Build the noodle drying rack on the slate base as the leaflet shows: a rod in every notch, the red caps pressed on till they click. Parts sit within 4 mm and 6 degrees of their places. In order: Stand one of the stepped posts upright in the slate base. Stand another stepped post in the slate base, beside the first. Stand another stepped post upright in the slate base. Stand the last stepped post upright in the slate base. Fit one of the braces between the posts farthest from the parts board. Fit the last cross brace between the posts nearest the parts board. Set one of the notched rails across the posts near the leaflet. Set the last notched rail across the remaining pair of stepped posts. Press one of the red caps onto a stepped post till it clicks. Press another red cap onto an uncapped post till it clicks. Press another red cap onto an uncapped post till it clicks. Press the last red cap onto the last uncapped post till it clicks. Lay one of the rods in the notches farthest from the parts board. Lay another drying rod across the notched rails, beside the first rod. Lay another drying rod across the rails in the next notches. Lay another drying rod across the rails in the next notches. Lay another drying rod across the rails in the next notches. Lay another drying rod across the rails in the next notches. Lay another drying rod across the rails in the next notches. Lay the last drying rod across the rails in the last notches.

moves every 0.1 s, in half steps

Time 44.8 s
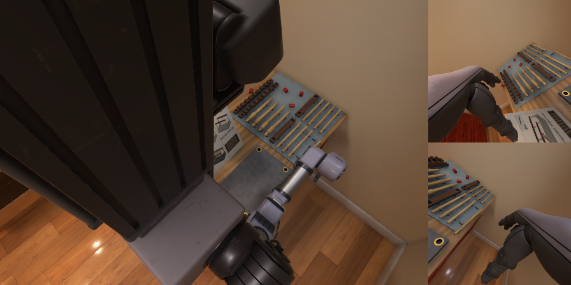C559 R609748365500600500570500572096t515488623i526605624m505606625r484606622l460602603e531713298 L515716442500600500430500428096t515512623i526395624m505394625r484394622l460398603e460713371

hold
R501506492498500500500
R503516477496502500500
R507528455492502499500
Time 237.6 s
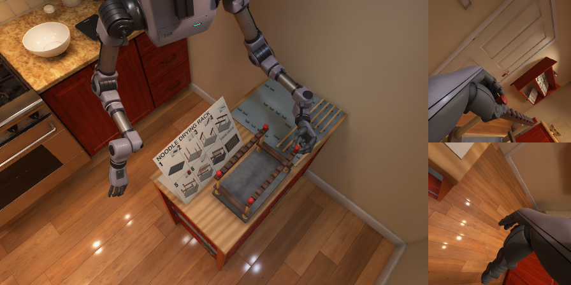C559 R387789371440579513536541416096t515488623i526605624m505606625r484606622l460602603e379725458 L585742386432503426427505568015t514468624i522438625m505439625r488457556l472460551e554723502

L500518500
L500518502
L498522504
hold
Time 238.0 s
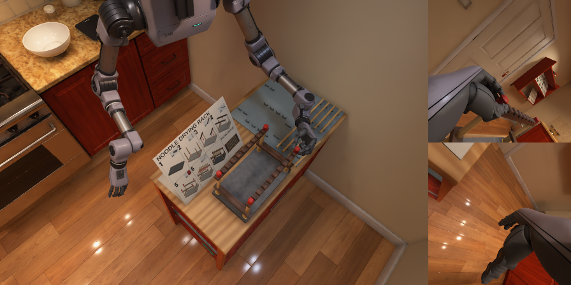C559 R387789370440579513536541416096t515488623i526605624m505606625r484606622l460602603e379725458 L585744386432502427427505568015t517468624i522438625m505440625r488457556l472460551e554722501

hold
L497512506
L497504506
L497498506
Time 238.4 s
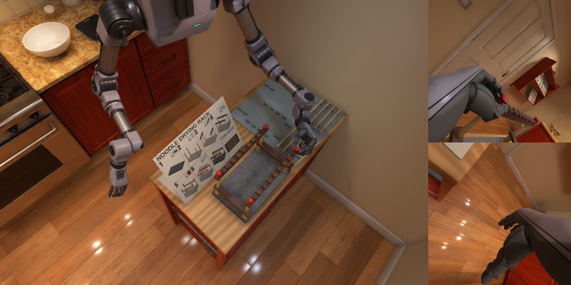C559 R387789370440579513536541416096t515488623i526605624m505606625r484606622l460602603e379725458 L585744386432502427427505568015t516468624i522438625m505440625r488457556l472460551e554723501

L498494504
L500494500
hold
hold
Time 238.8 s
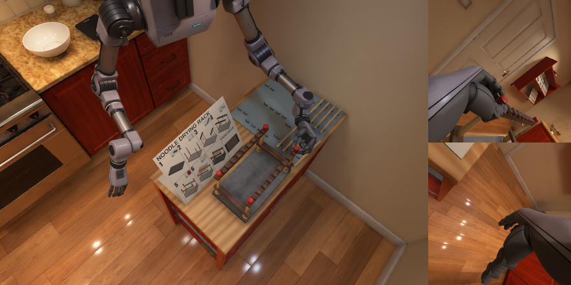C559 R387789370440579513536541416096t515488623i526605624m505606625r484606622l460602603e379725458 L585743386432503426427505568015t515468624i522438625m505439625r488457556l472460551e554723502

hold
L500500500t502477492i499512496m500511496
L500502500t500492498i500504499m500504499
Lt500501500i500499500m500499500
L500502500
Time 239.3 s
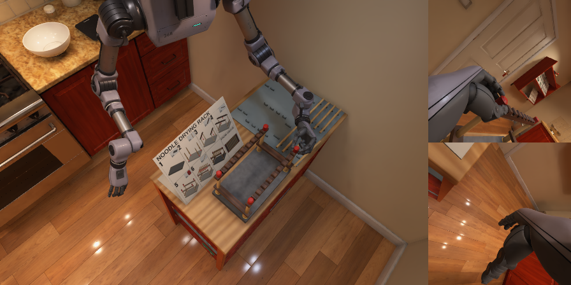C559 R387789371440579513536541416096t515488623i526605624m505606625r484606622l460602603e379725458 L585743386432503426427504568018t514470624i522437625m505438625r488457556l472460551e554723502

Li500499500
L500498502t500500499i500499500m500499500
L509490511t500502500i500497500m500497500
L518484520t500505500i501494500m500493500r500501503l500501502
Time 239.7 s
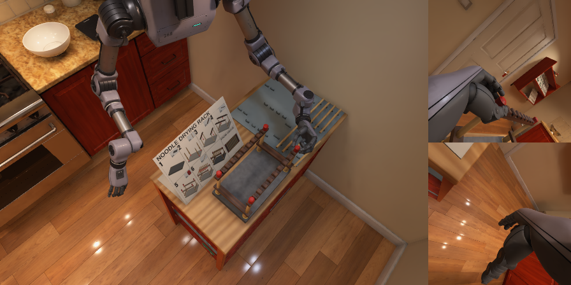C559 R387789370440579513536541416096t515488623i526605624m505606625r484606622l460602603e379725458 L586742388432503426427505568022t514472624i522435625m505436625r488457556l472460551e554723503

L520488520502500498500t501505500r500501505l500501504
L518494518504500496500t501503500i500498500m500496500r500501505l500501504
L525502525511500489500m500499500r500501505l500501505
L536510536518498482500r500501505l500501504
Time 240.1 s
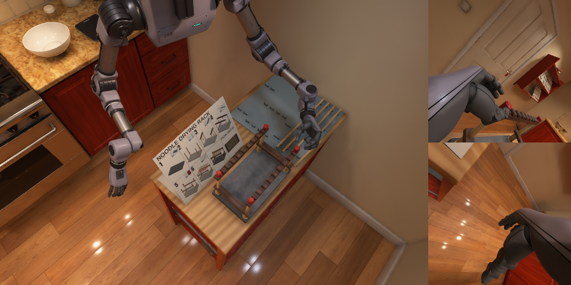C559 R387789370440579513536541416096t515488623i526605624m505606625r484606622l460602603e379725458 L592742393433512427427505568030t515476624i522431625m505431625r489459562l473461557e558721508

L545516545524496477500r500501504
L548518549525498475500r500501503l500501502
L552520550525498475500
L554522550525498475500
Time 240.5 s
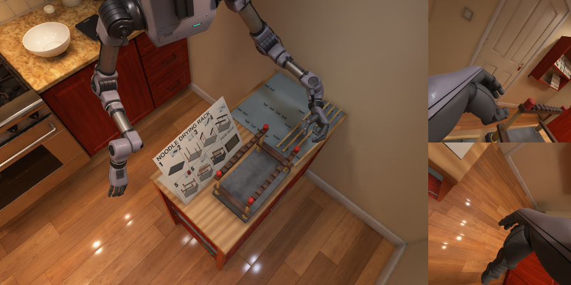C559 R387789371440579513536541416096t515488623i526605624m505606625r484606622l460602603e379725458 L603747404439537430426506567030t515476624i522431625m505431625r489460566l473462559e562718516

L552522552527498475500
L555524554527498475500
L555526554527498475500
L555528554527498473500
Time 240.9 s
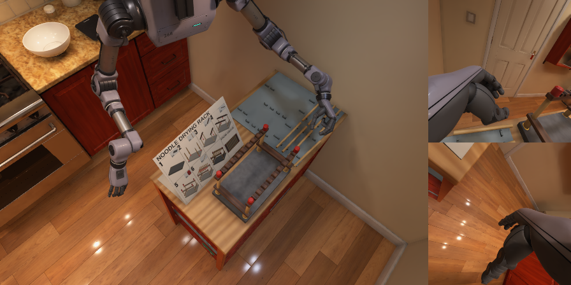C559 R387789371440579513536541416096t515488623i526605624m505606625r484606622l460602603e379725458 L614752415448559438427506568030t515476624i522431625m505431625r489460566l473462559e567715522

L555528556527498475500
L555530556530498476500
L555532554529498474500
L552532552527498475500
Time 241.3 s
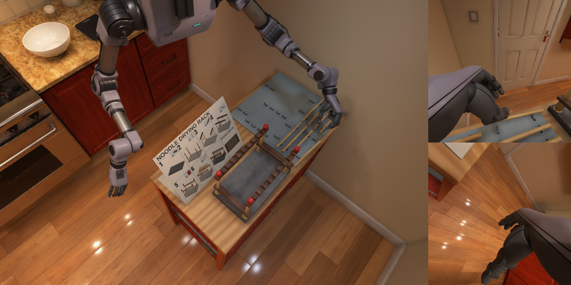C559 R387789370440579513536541416096t515488623i526605624m505606625r484606622l460602603e379725458 L628761429464582455427506568030t515476624i522431625m505431625r489460566l473462559e569712524

L551532555530500476500
L550534553530500476500
L550536551530500476500
L548538551530500476500
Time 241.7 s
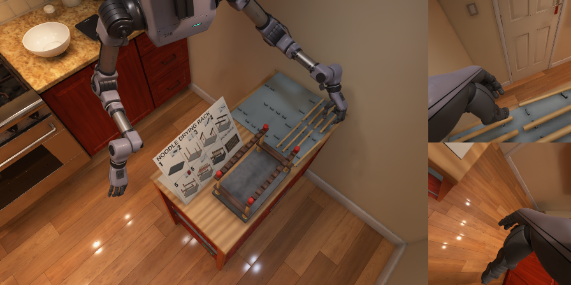C559 R387789370440579513536541416096t515488623i526605624m505606625r484606622l460602603e379725458 L640769442480595475428503569030t515476624i522431625m505431625r489460566l473462559e571711523

L548538551530500476500
L546540547530500476500
L541540542528500479500
L534540536522500481500
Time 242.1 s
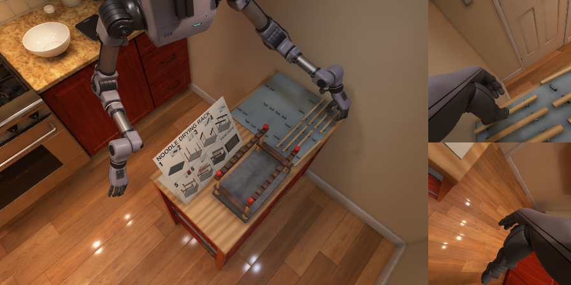C559 R387789370440579513536541416096t515488623i526605624m505606625r484606622l460602603e379725458 L651778453496600495428500570030t515476624i522431625m505431625r489460566l473462559e570712518

L525534527515500488500
L518530520
L509528509502500498500
L502530504
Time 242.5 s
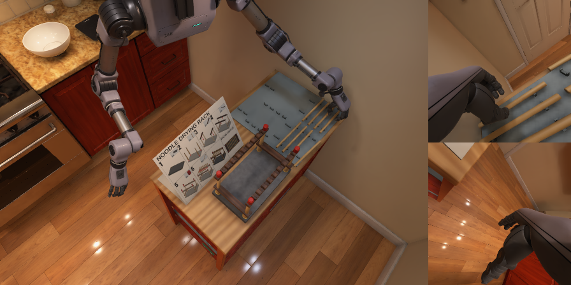C559 R387789371440579513536541416096t515488623i526605624m505606625r484606622l460602603e379725458 L654785457500600500429500570030t515476624i522431625m505431625r489460566l473462559e570712514

L500520500
hold
hold
hold
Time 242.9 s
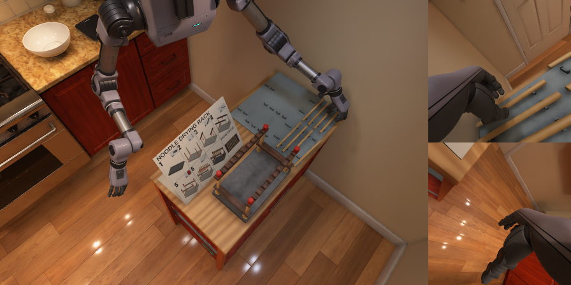C559 R387789371440579513536541416096t515488623i526605624m505606625r484606622l460602603e379725458 L654786457500600500429500570030t515476624i522431625m505431625r489460566l473462559e570712512

L498508500i500501500m500502500
L498516500502498500500t500496500i500504500m500505500
L498522500m500505500
L498522498i500504500m500505500
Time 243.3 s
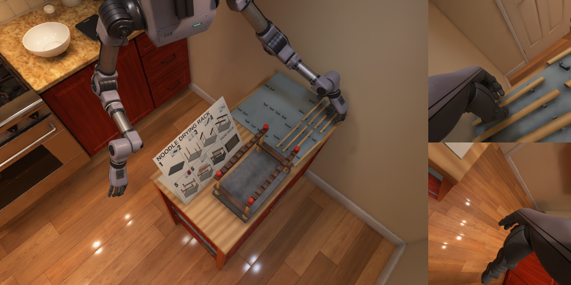C559 R387789370440579513536541416096t515488623i526605624m505606625r484606622l460602603e379725458 L654790457500600501428499569022t515472624i522435625m505435625r489460566l473462559e570713509

L500524500t500497500i500503500
L500522500t500501500i500499500m500501500
L500512500t500495499i500502499m500503499r500500499
L500504500t500500501i500501500m500499500r500501500
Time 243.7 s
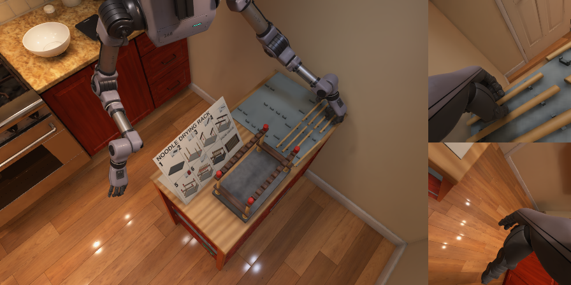C559 R387789370440579513536541416096t515488623i526605624m505606625r484606622l460602603e379725458 L654794458500600501428499569018t515470624i522437625m505438625r489460566l473462559e570712506

Lt499500500i500499500m500501500r500501500
Lt500495499i500502500m500503499r500500499l500500499
L500500500t500499500i500500501m500501500r500499500l500500501
Lt500496500i500503500m500504500
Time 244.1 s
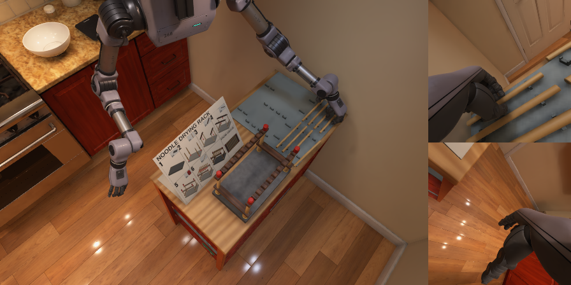C559 R387789370440579513536541416096t515488623i526605624m505606625r484606622l460602603e379725458 L654794457500600501428499569015t515468624i522437625m505439625r489460565l473462559e570712505

Li500504500m500499501l500500501
Lt500497501i499506500
Lt500497500
Lt500496500i500499500
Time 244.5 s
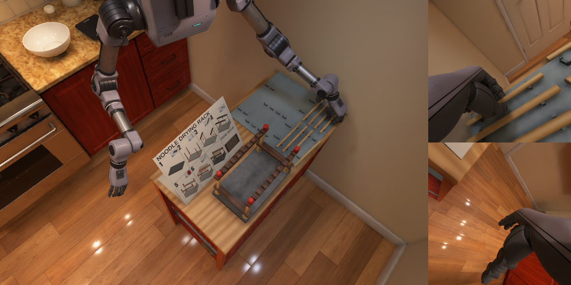C559 R387789370440579513536541416096t515488623i526605624m505606625r484606622l460602603e379725458 L654794457500600501428500569011t515465625i521441626m505439626r489460566l473462560e570712505

hold
Lt501492498i499506498m500505498r500500499l500500499
Lt502486495i499512497m500508497r500500497l500500497
Lt502480492i499516495m500511495
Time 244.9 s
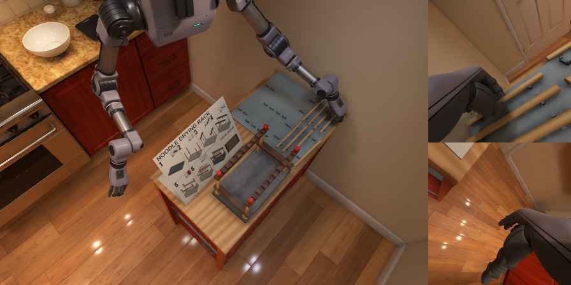C559 R387789370440579513536541416096t515488623i526605624m505606625r484606622l460602603e379725458 L654794457500600501428499569007t515463624i521441626m505441625r489460564l473462558e570712505

L500498500i499514495r500500497
L500482500t502480492r500500497l500500498
L498464500l500500498
L494450497t503480492r500500497l500500498
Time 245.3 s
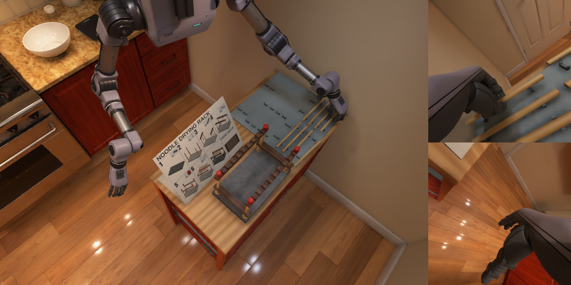C559 R387789371440579513536541416096t515488623i526605624m505606625r484606622l460602603e379725458 L654788457500600501428499569007t515463624i521442626m505441625r489460561l473462556e570713509

L487438489r500499497l500500498
L473434479498506502500
L462436470498512504500r500499497l500499498
L451432461499516508500
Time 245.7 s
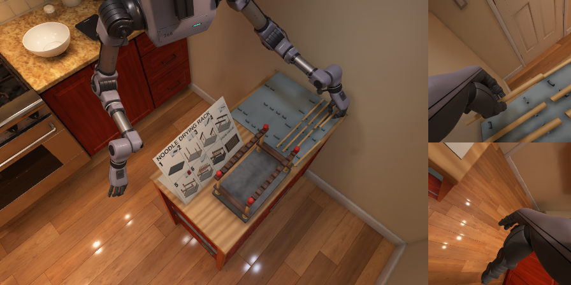C559 R387789371440579513536541416096t515488623i526605624m505606625r484606622l460602603e379725458 L647774452499600500432499573007t515463624i521442626m505441625r488458557l473462553e569713519

L442432454499518508500
L438432449497520508500r500499499l500499498
L434438449497522510500
L433440445497524510500
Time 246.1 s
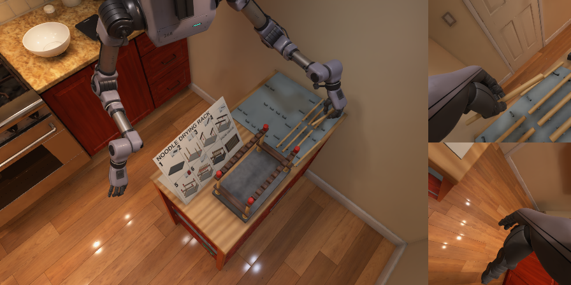C559 R387789371440579513536541416096t515488623i526605624m505606625r484606622l460602603e379725458 L633759441493600500444496583007t515463624i521442626m505441625r488458556l472461551e569713522

L433442441495526509500
L431448442495526509500
L431450442495526509500
L428450436493526507500
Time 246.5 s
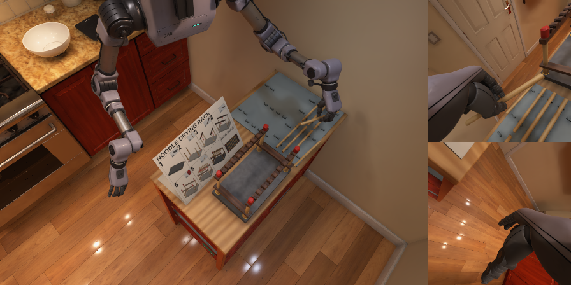C559 R387789371440579513536541416096t515488623i526605624m505606625r484606622l460602603e379725458 L617747428488599498461497592007t515463624i521442626m505441625r488457556l472461551e567715517

L428454436493528507500
L426458436494528505500
L428460436493528505500
L426464436493528505500
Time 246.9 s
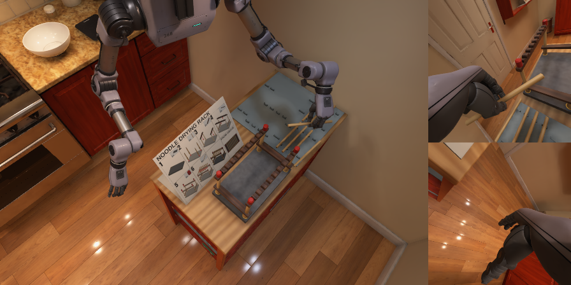C559 R387789370440579513536541416096t515488623i526605624m505606625r484606622l460602603e379725458 L601738414484599496482501598007t515463624i521442626m505441625r488457556l472461551e563718505

L426466434492528503500
L424470434490528503500
L424476434490530503500
L426480434490528501500
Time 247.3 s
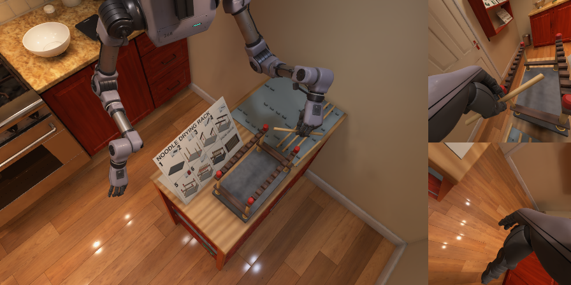C559 R387789370440579513536541416096t515488623i526605624m505606625r484606622l460602603e379725458 L586733402481598493501507600007t515463624i521442626m505441625r488457556l472461551e554720489

L422482431488528499500
L422486432488528499500
L422490434488528499500
L422494434488530499500t504480492i499514495m500508497l500499499
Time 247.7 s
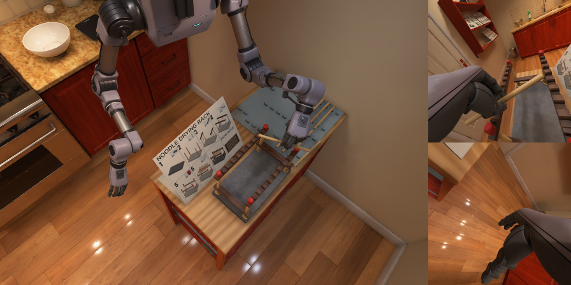C559 R387789370440579513536541416096t515488623i526605624m505606625r484606622l460602603e379725458 L566729384479597488526517595007t515463624i521442626m505441625r488457556l472461551e542719474

L420498435488530497500
L420502437486528498500
L420506437486526498500
L418510435485528496500
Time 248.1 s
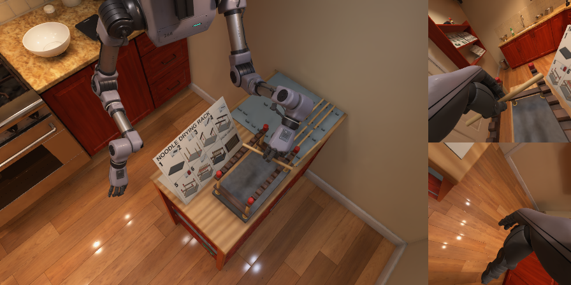C559 R387789371440579513536541416096t515488623i526605624m505606625r484606622l460602603e379725458 L548730370478596483546525585007t515463624i521442626m505441625r488457556l472460550e530715462

L420514437483528496500
L420518439483526496500
L427518446485522496500
L438516455488518497500
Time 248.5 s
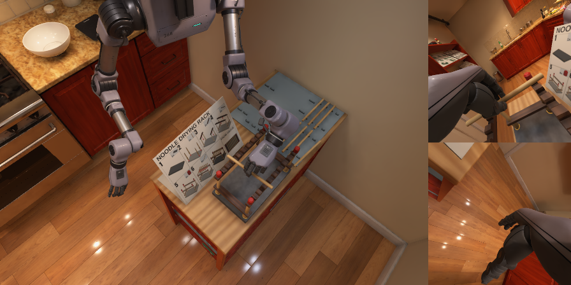C559 R387789370440579513536541416096t515488623i526605624m505606625r484606622l460602603e379725458 L531734357477594476562533571007t515463624i521442626m505441625r488457556l472460550e521709453

L456516469494510499500
L469516477
L476518483
L489522491
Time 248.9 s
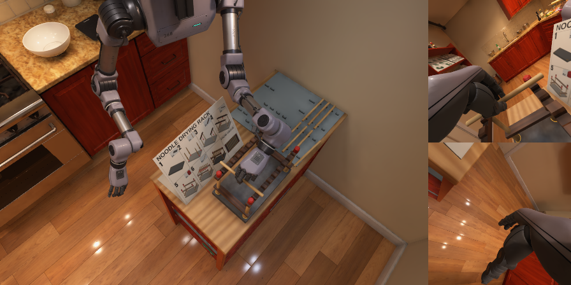C559 R387789370440579513536541416096t515488623i526605624m505606625r484606622l460602603e379725458 L524738352477594475564534569007t515463624i521442626m505441625r488457556l472460550e518706450

L498522498
L500514502
hold
L500500500
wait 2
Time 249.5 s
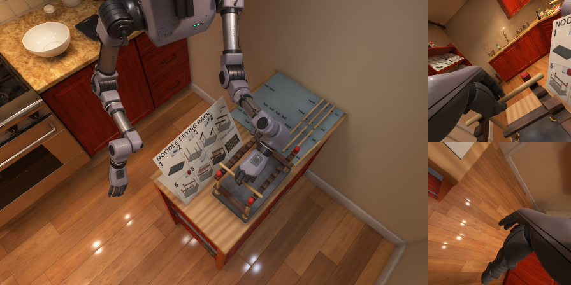C559 R387789370440579513536541416096t515488623i526605624m505606625r484606622l460602603e379725458 L524740352477594475564534569007t515463624i521442626m505441625r488457556l472460550e518707450

L500504498
L502512498500500502500
L502520500
L500524500
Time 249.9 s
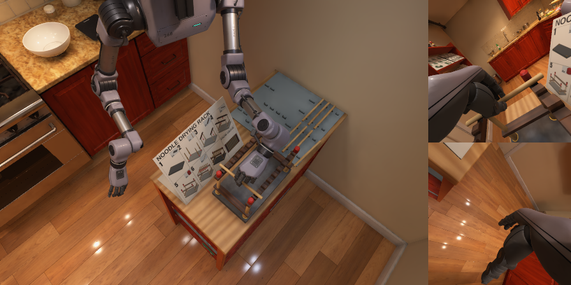C559 R387789370440579513536541416096t515488623i526605624m505606625r484606622l460602603e379725458 L524742352476594475564534569007t515463624i521442626m505441625r488457556l472460550e519706450

L500518500
hold
hold
hold
hold
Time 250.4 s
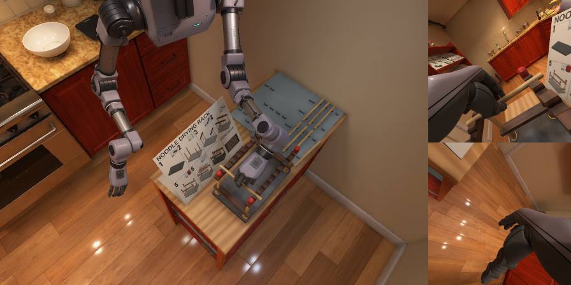C559 R387789370440579513536541416096t515488623i526605624m505606625r484606622l460602603e379725458 L524745352476594475564534569006t515463624i521442626m505441625r488457556l472460550e519707451

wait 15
Lt502480492m500507497
hold
hold
hold
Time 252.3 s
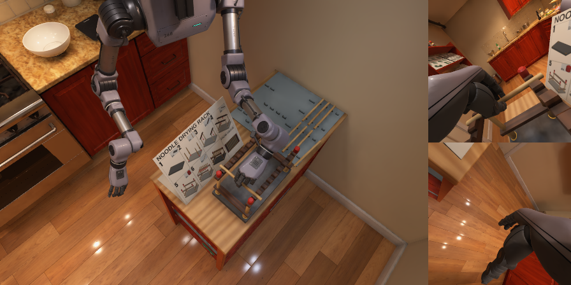C559 R387789370440579513536541416096t515488623i526605624m505606625r484606622l460602603e379725458 L524745352476594475564534569006t515463624i521442626m505441625r488457556l472460550e519707451

hold
hold
hold
hold
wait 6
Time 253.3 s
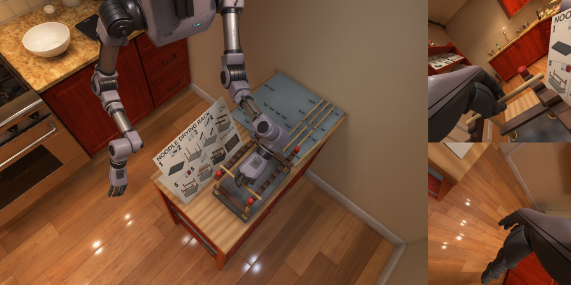C559 R387789370440579513536541416096t515488623i526605624m505606625r484606622l460602603e379725458 L524745352476594475564534569006t515463624i521442626m505441625r488457556l472460550e519707451

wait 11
Lt503480492i499515494
hold
hold
hold
hold
hold
hold
hold
hold
hold
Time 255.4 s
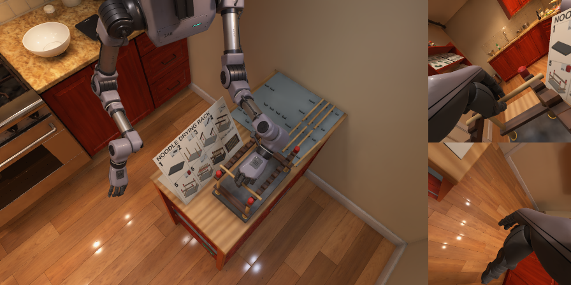C559 R387789370440579513536541416096t515488623i526605624m505606625r484606622l460602603e379725458 L524745352476594475564534569006t515463624i521442626m505441625r488457556l472460550e519707451

hold
hold
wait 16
Lt504483494i499513495m500506498
Lt501493498i500505498m500502499
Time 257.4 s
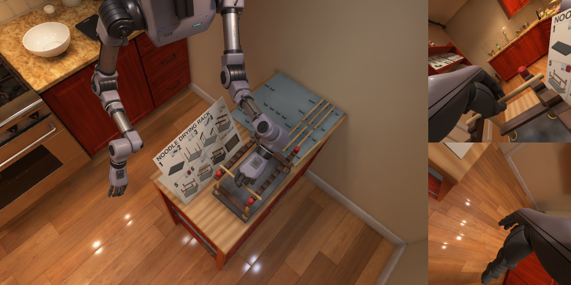C559 R387789370440579513536541416096t515488623i526605624m505606625r484606622l460602603e379725458 L524745352476594475564534569007t515463624i521442626m505441625r488457556l472460550e519707451

Lt499500500i500499500m500499500
Lt500501500
Lt500501500m500499500
Li500499500
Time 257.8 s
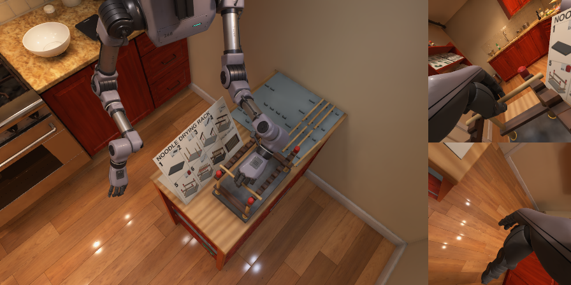C559 R387789370440579513536541416096t515488623i526605624m505606625r484606622l460602603e379725458 L524745352476594475564534569011t515465624i522440626m505440625r488457556l472460550e519707451

Lt500502500i500498500m500498500
Lt500504500i500496500m500497500
hold
Lr500501504l500502504
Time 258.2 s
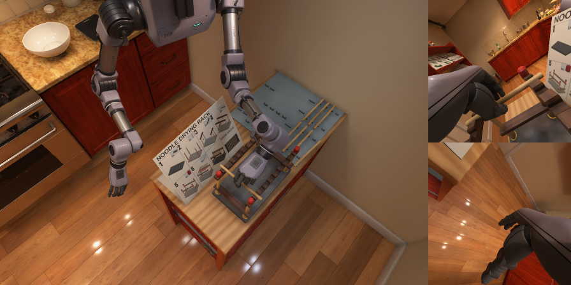C559 R387789370440579513536541416096t515488623i526605624m505606625r484606622l460602603e379725458 L524745352476594475564534569017t515469624i522437626m505437625r488457556l472460550e519707451

L500498500m500501500r500501505l500501504
L500486500i500500499m500501500r500501506l500501506
L500472500i500501499r500501505l500501505
L505472506r500501505l500501504
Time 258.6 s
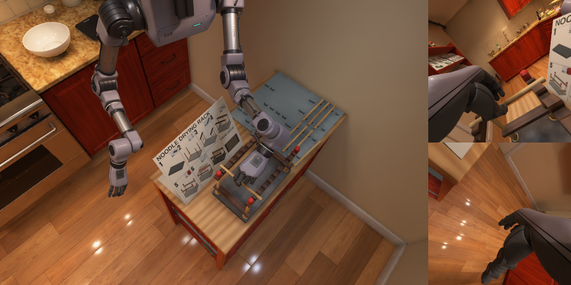C559 R387789370440579513536541416096t515488623i526605624m505606625r484606622l460602603e379725458 L524741352476594475564534569017t515469624i522437625m505438625r489459563l473462557e519707450

L514480515l500501503
L534490536
L553496556
L564500567
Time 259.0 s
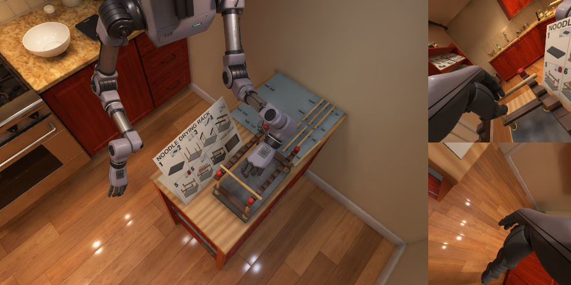C559 R387789370440579513536541416096t515488623i526605624m505606625r484606622l460602603e379725458 L531739359477594475564534569017t515469624i522437625m505438625r489460566l473462559e522711455

L566502569
L562504565502498500500
L555506560504494502500
L560508564504488502500
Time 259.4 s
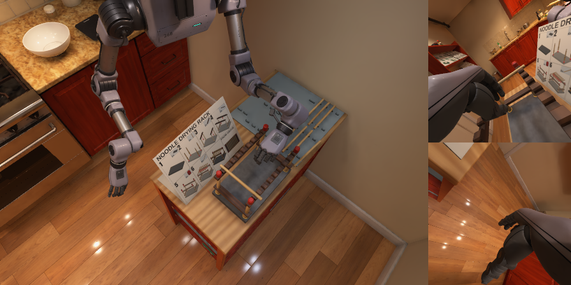C559 R387789370440579513536541416096t515488623i526605624m505606625r484606622l460602603e379725458 L545740374477594476562533571017t515469624i522437625m505438625r489460566l473462559e530718466

L570510568506480499500
L573512572508476499500
L573512572508474499500
L573514572510472497500
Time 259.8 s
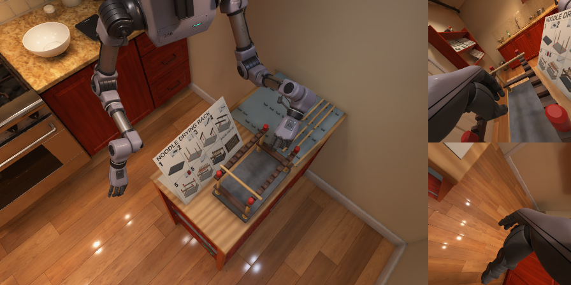C559 R387789370440579513536541416096t515488623i526605624m505606625r484606622l460602603e379725458 L561742389482596477549529582017t515469624i522437625m505438625r489460566l473462559e540724483

L573518572510472497500
L572520570510470497500
L574522570511468495500
L572522568511466495500
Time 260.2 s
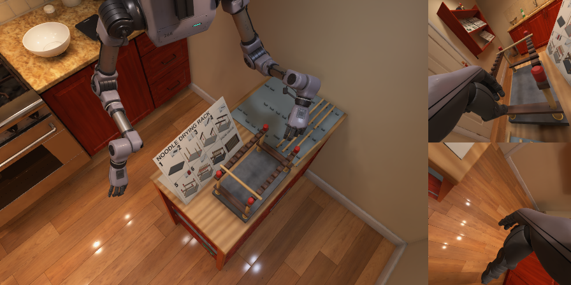C559 R387789371440579513536541416096t515488623i526605624m505606625r484606622l460602603e379725458 L580747407491598482526520595017t515469624i522437625m505438625r489460566l473462559e548725500

L574524568511466495500
L574526568509466495500
L574528564507466495500
L574530564508464497500
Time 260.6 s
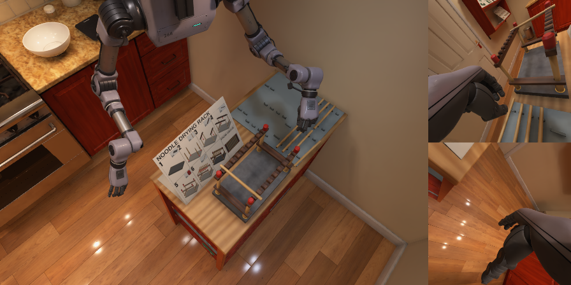C559 R387789370440579513536541416096t515488623i526605624m505606625r484606622l460602603e379725458 L597753422498599488500512599017t515469624i522437625m505438625r489460566l473462559e556723517

L576532566508464497500
L576534564506464497500
L574536562504464500500
L574538564504464502500
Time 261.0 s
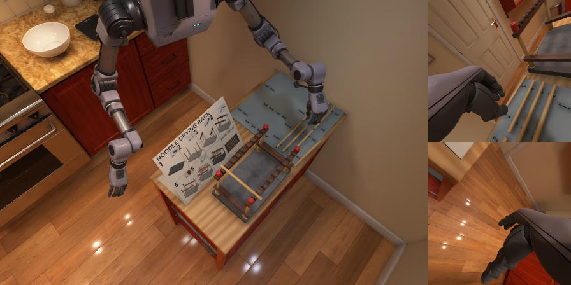C559 R387789370440579513536541416096t515488623i526605624m505606625r484606622l460602603e379725458 L613760436501600492473508596017t515469624i522437625m505438625r489460566l473462559e561717529

L576538562504464502500
L573538558504464502500
L573542558504464502500
L573544558506464501500
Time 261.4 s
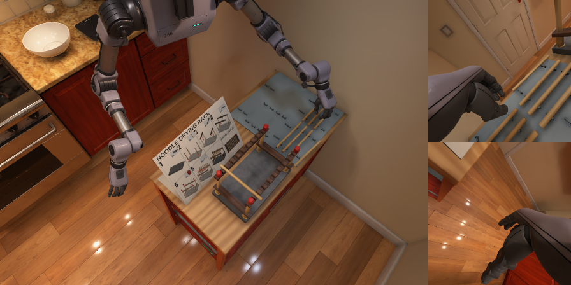C559 R387789370440579513536541416096t515488623i526605624m505606625r484606622l460602603e379725458 L628768448500600495451505587017t515469624i522437625m505438625r489460566l473462559e564714534

L575546558506464501500
L566544551506468501500
L557544544506472499500
L544540531504482500500
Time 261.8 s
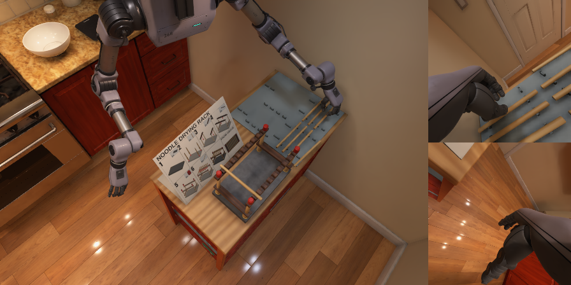C559 R387789370440579513536541416096t515488623i526605624m505606625r484606622l460602603e379725458 L644779461500600499430500571017t515469624i522437625m505438625r489460566l473462559e566713530

L533536524502492500500
L518534514502498498500
L507532505
L500522500
